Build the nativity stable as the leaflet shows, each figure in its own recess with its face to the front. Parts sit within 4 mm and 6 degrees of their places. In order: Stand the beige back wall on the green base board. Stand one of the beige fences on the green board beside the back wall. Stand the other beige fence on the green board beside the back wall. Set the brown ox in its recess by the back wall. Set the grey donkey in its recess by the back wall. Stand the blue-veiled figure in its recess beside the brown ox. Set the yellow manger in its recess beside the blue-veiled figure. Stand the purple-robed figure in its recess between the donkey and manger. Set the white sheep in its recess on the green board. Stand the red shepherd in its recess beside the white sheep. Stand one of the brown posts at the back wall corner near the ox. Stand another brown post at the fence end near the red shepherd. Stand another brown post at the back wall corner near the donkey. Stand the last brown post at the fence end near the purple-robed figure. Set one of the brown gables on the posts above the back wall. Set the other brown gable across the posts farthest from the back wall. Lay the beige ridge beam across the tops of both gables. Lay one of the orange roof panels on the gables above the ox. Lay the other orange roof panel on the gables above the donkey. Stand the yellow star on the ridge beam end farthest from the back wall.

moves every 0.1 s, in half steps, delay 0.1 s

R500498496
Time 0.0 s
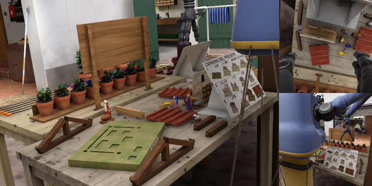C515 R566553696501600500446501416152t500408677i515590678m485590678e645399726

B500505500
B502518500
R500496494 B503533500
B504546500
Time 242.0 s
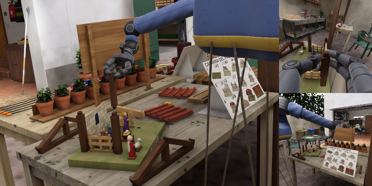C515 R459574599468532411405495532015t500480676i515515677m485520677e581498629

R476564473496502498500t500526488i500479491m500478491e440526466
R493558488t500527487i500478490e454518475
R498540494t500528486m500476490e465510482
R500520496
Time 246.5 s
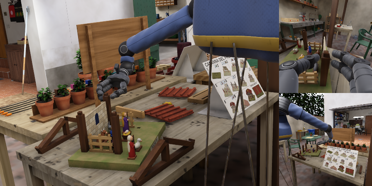C515 R453594591467528410406499534032t500472676i515527678m485527678e568508620

R513474515502500500500
R534466536504500502500
R564472554508498505500
R588482567512498507500
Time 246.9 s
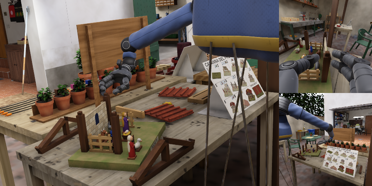C515 R457589597467529410406497534033t500472676i515527678m485527678e572506623

R601488572514496507500
R607494575518494507500
R605498574521494509500
R605504572523492511500
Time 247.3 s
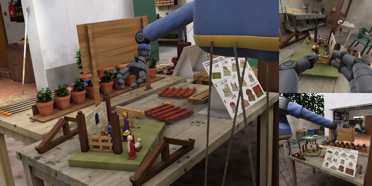C515 R481589615467539414406486530033t500472676i515527678m485527678e593496633

R605506572525490512500e552442529
R605510570527488512500
R603512570531486512500
R603514570531486512500
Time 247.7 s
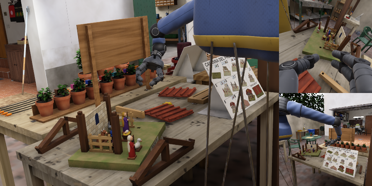C515 R503591631469552420406472519033t500472676i515527678m485527678e608485639

R603516570531486510500
R603514570531484510500
R603512570529484508500
R603512574527486508500e535460508
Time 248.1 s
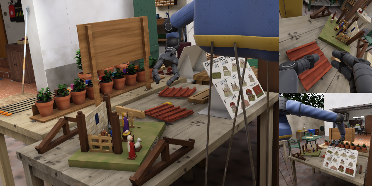C515 R523595645471564429407463504033t500472676i515527678m485527678e618478640

R605512574524486506500
R605510572524484506500
R605510572524484504500
R605512572524484504500
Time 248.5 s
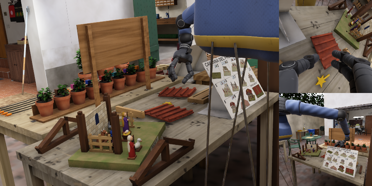C515 R545599661474574438410458487033t500472676i515527678m485527678e628470642

R605510572526484504500
R605514570526482504500e524480498
R603514572528480504500e520480501
R601518570530478504500
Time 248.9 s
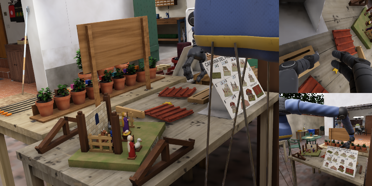C515 R567602677478583449415458469033t500472676i515527678m485527678e637465641

R600520568530478502500e530506496
R602524568528478500500e522514495
R603526570526480500500e516516495
R603526572524480500500e512530493
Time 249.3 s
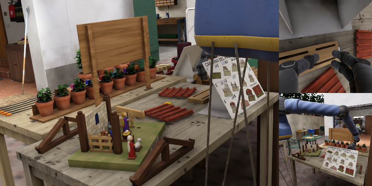C515 R589608693483591463422464448033t500472676i515527678m485527678e644463640

R601526570522482499500
R600528568518486499500
R599526570518488499500e482548499
R590526562516488497500e474556498
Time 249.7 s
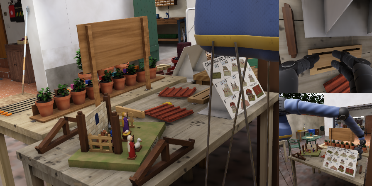C515 R611614708486595473430471435033t500472676i515527678m485527678e648468639

R577524551512490497500
R558524536510494497500
R540524524508496499500
R519520511
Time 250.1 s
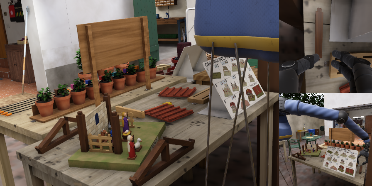C515 R626620720488597479434477429033t500472676i515527678m485527678e644476638

R506510502
R500500496502500498500
hold
hold
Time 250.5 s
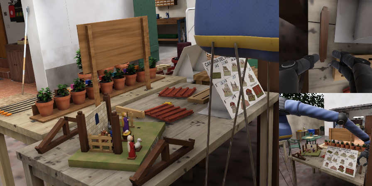C515 R627623721489597480435478428033t500472676i515527678m485527678e642479638

R502516494
R502536494502502500500
R500542494
R502530496502500500500
